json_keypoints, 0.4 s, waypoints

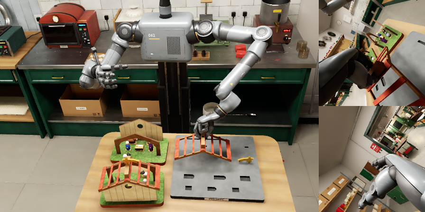R 615 -105 603, 12 98 17, 98 -15 13, 96, tips 17 -13 122, 29 106 123, 6 107 125, -18 107 121. L 507 230 181, 41 -11 -90, -5 99 -14, 12, tips 16 -32 123, 25 -60 125, 6 -61 124, -13 -41 58. Base. Camera 1660 284 1251, -78 -18 -60, -17 98 -7
{"right": {"points": [599.7, -222.3, 582.3, 557.7, -96.4, 595.2, 671.5, -113.4, 610.0], "thumb": [16.8, -12.7, 121.9], "index": [29.1, 106.0, 123.5], "middle": [5.6, 107.0, 124.6], "ring": [-18.0, 106.8, 121.1]}, "left": {"points": [457.1, 242.4, 289.6, 505.8, 245.6, 178.8, 507.5, 213.9, 183.3], "thumb": [16.5, -32.1, 123.1], "index": [24.7, -60.3, 125.0], "middle": [5.6, -61.3, 124.4], "ring": [-13.4, -41.5, 57.5]}, "base": [0.0, 0.0, 0.000]}

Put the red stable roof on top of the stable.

{"right": {"points": [599.2, -222.8, 582.4, 557.2, -96.9, 595.3, 671.0, -113.9, 610.1]}, "left": {"points": [457.6, 203.3, 371.6, 507.9, 200.3, 262.2, 509.0, 180.6, 265.0], "thumb": [20.3, -59.1, 112.3], "index": [23.7, -44.3, 119.0], "middle": [5.6, -48.6, 118.9], "ring": [-13.4, -42.3, 56.6]}}
